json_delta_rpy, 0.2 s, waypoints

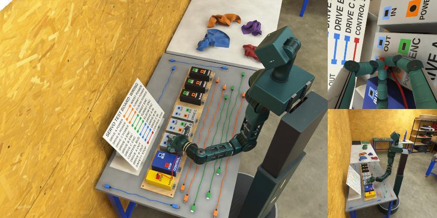R 391 270 89, 73 5 -68, -68 -5 -73, 4, tips 0 -4 146, 12 7 151, -12 7 151. Base. Camera -333 847 1556, 50 -38 -78, -65 -76 -5

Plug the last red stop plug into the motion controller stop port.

{"arm": {"position": {"x": -0.1, "y": 0.0, "z": 0.2}, "grip": 0.00, "thumb": {"thumb_x": 0.0, "thumb_y": 3.4, "thumb_z": -2.1}, "index": {"index_x": -19.0, "index_y": -11.0, "index_z": -13.0}, "middle": {"middle_x": 19.0, "middle_y": -11.0, "middle_z": -13.0}}}
